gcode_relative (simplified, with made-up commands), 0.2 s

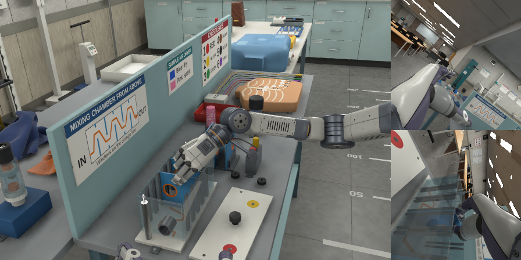R 653 -294 109, 66 -7 -75, 31 93 18, 5, tips 11 37 124, 22 56 125, 9 58 125, -10 38 59, -22 42 51. L 563 233 367, 35 -94 -3, -90 -32 -31, 96, tips 15 12 123, 21 -106 124, 4 -106 125, -13 -107 122, -28 -104 102. Base. Camera 501 525 674, 11 -89 -45, -99 -10 -4

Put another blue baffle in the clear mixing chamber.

T1 G91 G1 X-0.8 Y-6.0 Z28.9 A-0.2 B0.1 C-2.9 S21.4
T1 M100 (thumb) 1.1 -3.9 0.1
T1 M100 (index) 0.5 4.4 0.0
T1 M100 (middle) -0.6 3.0 0.0
T1 M100 (ring) 0.1 0.5 2.6
T1 M100 (little) 0.0 -1.8 3.3
